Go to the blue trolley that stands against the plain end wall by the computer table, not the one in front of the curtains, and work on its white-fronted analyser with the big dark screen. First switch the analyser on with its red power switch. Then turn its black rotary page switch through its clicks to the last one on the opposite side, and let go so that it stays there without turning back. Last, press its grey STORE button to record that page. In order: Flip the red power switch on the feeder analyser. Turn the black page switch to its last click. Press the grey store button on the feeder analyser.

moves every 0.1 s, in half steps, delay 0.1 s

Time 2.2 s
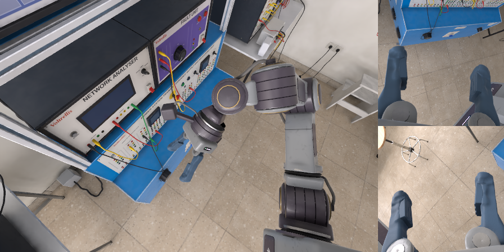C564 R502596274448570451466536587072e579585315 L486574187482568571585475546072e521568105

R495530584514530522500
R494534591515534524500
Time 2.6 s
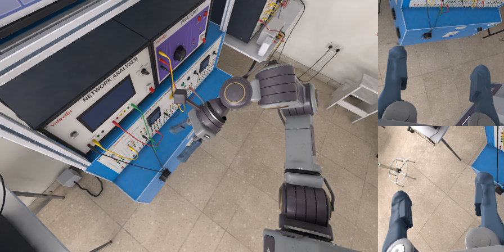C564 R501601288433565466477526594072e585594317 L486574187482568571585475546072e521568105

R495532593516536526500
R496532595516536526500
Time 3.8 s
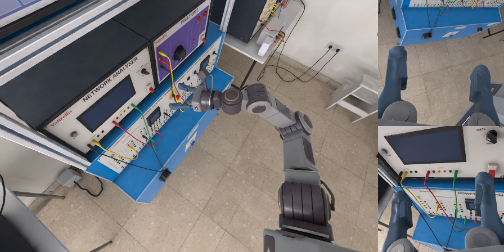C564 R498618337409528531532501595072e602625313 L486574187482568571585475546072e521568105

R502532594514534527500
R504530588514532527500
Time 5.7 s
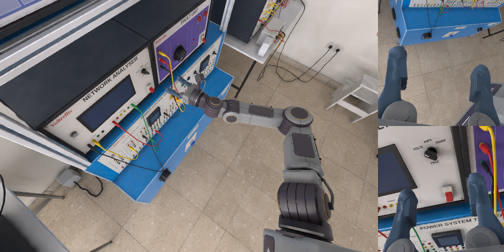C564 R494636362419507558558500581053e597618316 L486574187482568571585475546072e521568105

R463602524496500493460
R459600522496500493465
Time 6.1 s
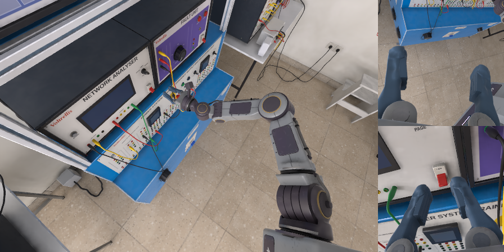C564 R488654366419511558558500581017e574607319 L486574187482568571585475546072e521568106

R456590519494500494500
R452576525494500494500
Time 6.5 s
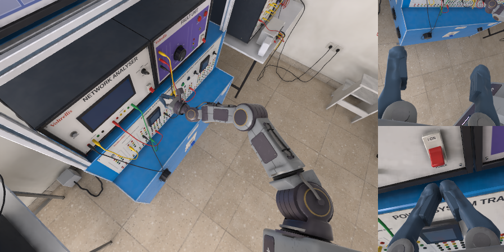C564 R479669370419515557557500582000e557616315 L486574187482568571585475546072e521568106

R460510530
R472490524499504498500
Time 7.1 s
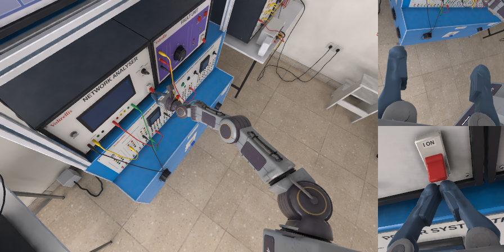C564 R471670375420518557558500581000e549624310 L486574187482568571585475546072e521568105

R497468504
R497480504
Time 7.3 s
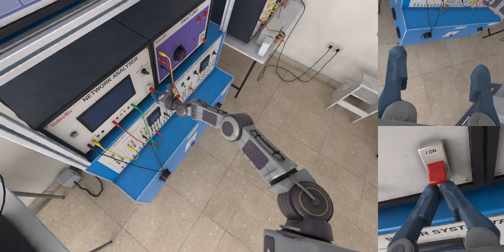C564 R471668375420518557558500581000e550621311 L486574187482568571585475546072e521568105

hold
hold
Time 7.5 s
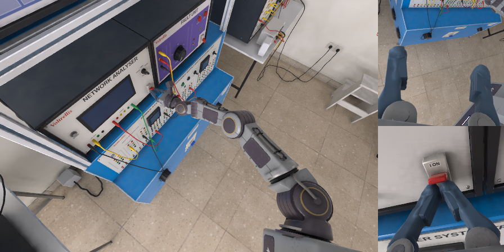C564 R470665375420517557558500581000e550619312 L486574187482568571585475546072e521568105

hold
hold
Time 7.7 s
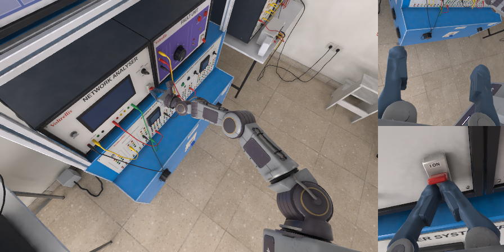C564 R470665376420517557558500581000e551619312 L486574187482568571585475546072e521568105

hold
R502500499
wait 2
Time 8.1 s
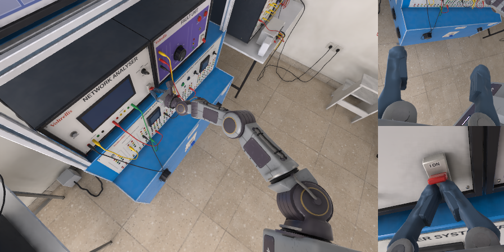C564 R471665375420517557558500581000e551619312 L486574187482568571585475546072e521568105

hold
R520492487509498495500
R538484473520496491530
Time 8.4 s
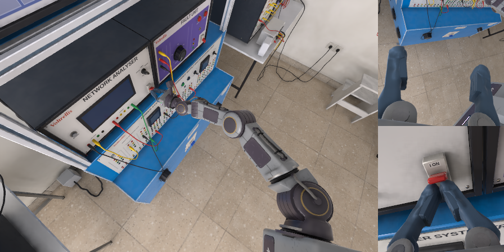C564 R471665375420517557558500581000e551619312 L486574187482568571585475546072e521568105

R541470471531496486500
R528456476536496483500
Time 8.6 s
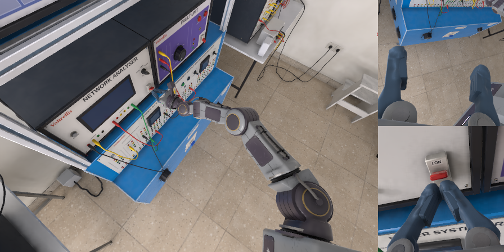C564 R473664373420516558558495582000e554615314 L486574187482568571585475546072e521568105

R512446485540496481500
R504440491542496480500
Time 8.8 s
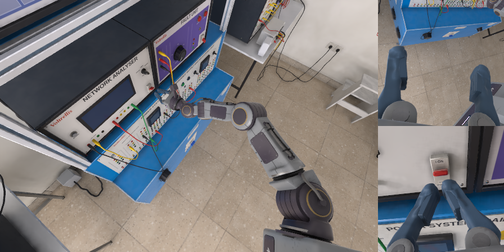C564 R477661371420514558556483581007e557611315 L486574187482568571585475546072e521568105

R502440495543496479500
R500438496543496479500
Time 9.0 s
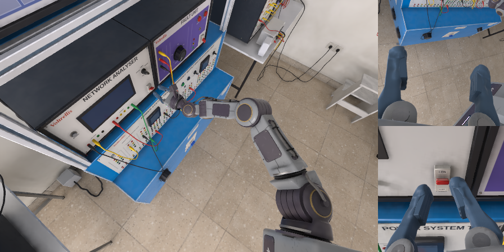C564 R477656370420512559554470579024e559607316 L486574187482568571585475546072e521568105

R500438496544496481500
R497438495543496482500
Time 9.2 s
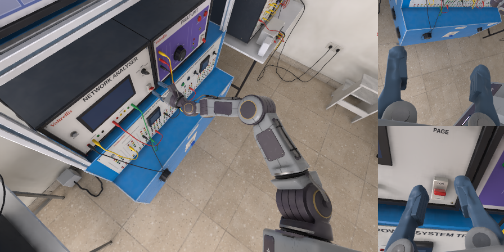C564 R477650370420509559551456574030e560604316 L486574187482568571585475546072e521568105

R495440496542496480500
R493442499540496481500
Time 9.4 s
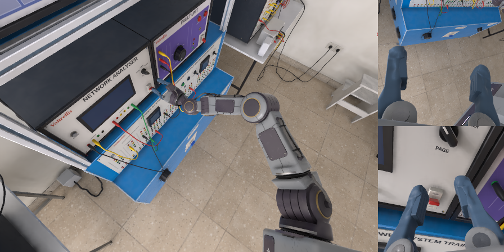C564 R477645369420505559547444568030e561600316 L486574187482568571585475546072e521568105

R483450507535496484500
R472458515527498488500
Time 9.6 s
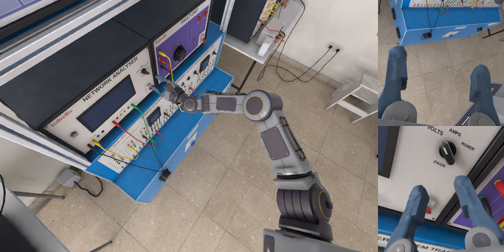C564 R477640369419503559542433561030e561597316 L486574187482568571585475546072e521568105

R465474523519498492500
R463488524
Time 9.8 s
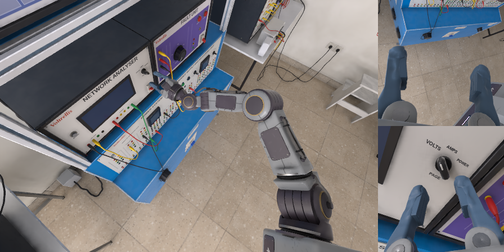C564 R474636370419501558539426555030e559596315 L486574187482568571585475546072e521568105

R467496524
R472500519
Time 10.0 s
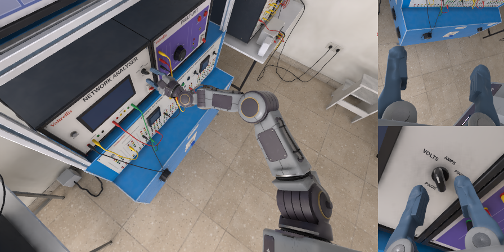C564 R471634372418500558537423552030e556597314 L486574187482568571585475546072e521568105

R480500513
hold
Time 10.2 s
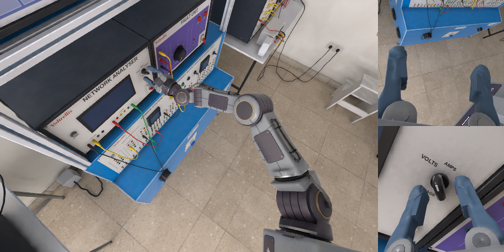C564 R468634374418500558537423552030e553599313 L486574187482568571585475546072e521568105

hold
hold
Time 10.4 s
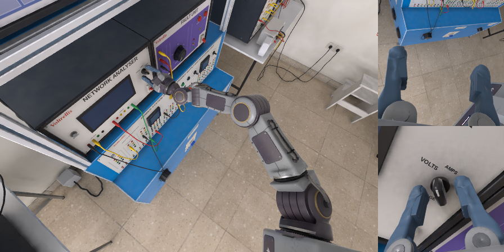C564 R467634375418500558537423552030e552600313 L486574187482568571585475546072e521568105

hold
R500500500500500500470
hold
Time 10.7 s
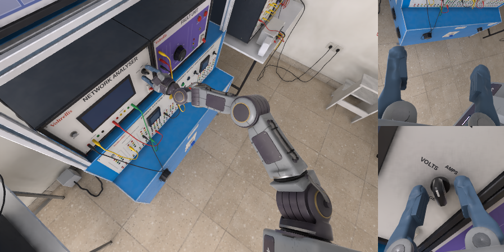C564 R467634375418500558537423552030e552600313 L486574187482568571585475546072e521568105

hold
hold
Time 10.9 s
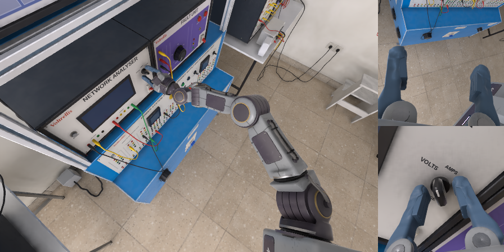C564 R467634375418500558537423552023e552600313 L486574187482568571585475546072e521568105

hold
hold
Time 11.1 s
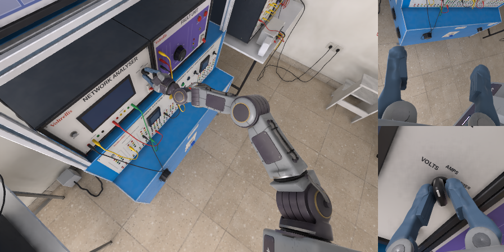C564 R467634375418500558537423552010e552600313 L486574187482568571585475546072e521568105

hold
hold
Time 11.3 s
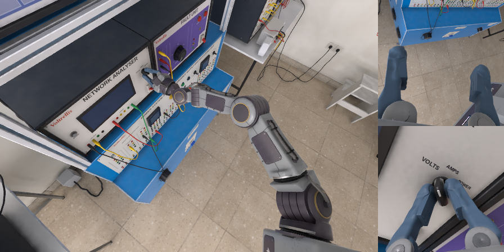C564 R467634375418500558537423552010e552600313 L486574187482568571585475546072e521568105

hold
hold
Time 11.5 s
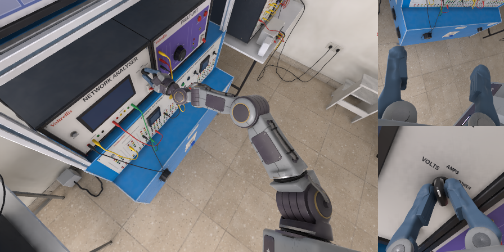C564 R467634375418500558537423552009e552600313 L486574187482568571585475546072e521568105

R503498501487502509500
R503498501462502527500
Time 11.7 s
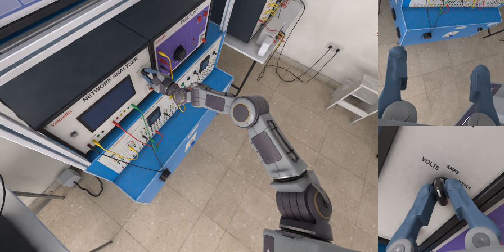C564 R467634375418500558537424553009e552600313 L486574187482568571585475546072e521568105

R503498501435502548500
R503498501412500565500
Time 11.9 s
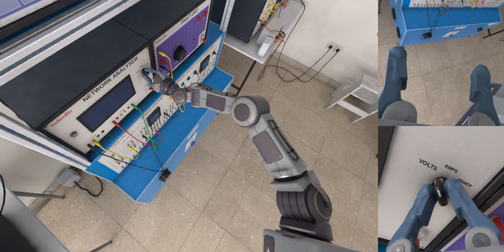C564 R467634375419500558544434562009e553601313 L486574187482568571585475546072e521568106

R503500501399500574500
R503500501392500578500
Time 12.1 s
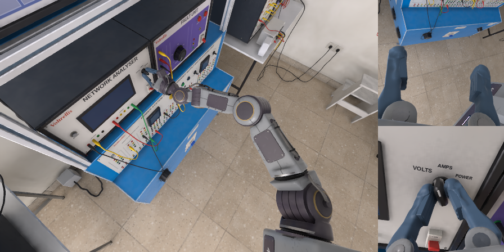C564 R467634375419500558554463576009e555603314 L486574187482568571585475546072e521568106

R502500499390500579500
R502500499390500579500
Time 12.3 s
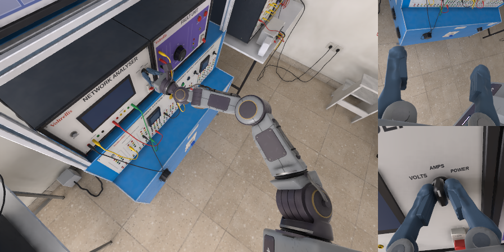C564 R467634375419500558558503581009e557605315 L486574187482568571585475546072e521568105

R502500499401500573500
R499500498418500559500
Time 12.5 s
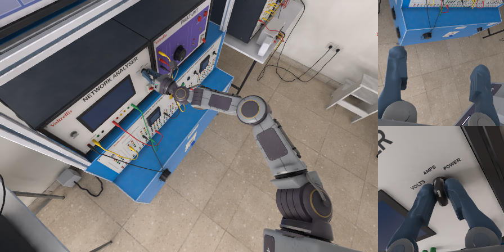C564 R467634375419500558553542574009e559607316 L486574187482568571585475546072e521568105

R499500498441500543500
R499498498462500527500
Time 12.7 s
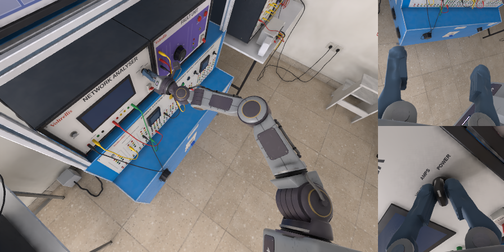C564 R467634375418500558544566561009e560609316 L486574187482568571585475546072e521568105

R499498498479500516500
R498498496489500508500
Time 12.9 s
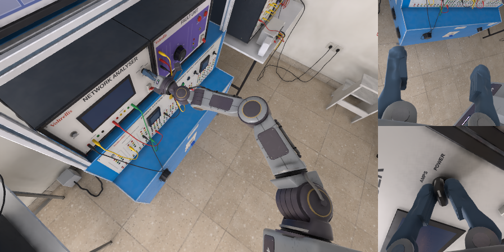C564 R467634375418500558538575554009e561610316 L486574187482568571585475546072e521568106

R498498496496500505520
hold
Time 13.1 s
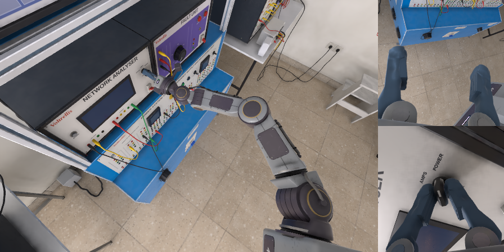C564 R467634375419500558537577552009e561610317 L486574187482568571585475546072e521568106

R498498496498500501500
hold
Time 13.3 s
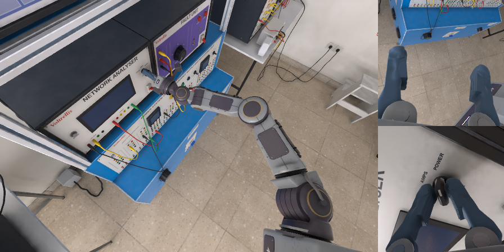C564 R467634375418500558537577552015e561610317 L486574187482568571585475546072e521568105

hold
hold
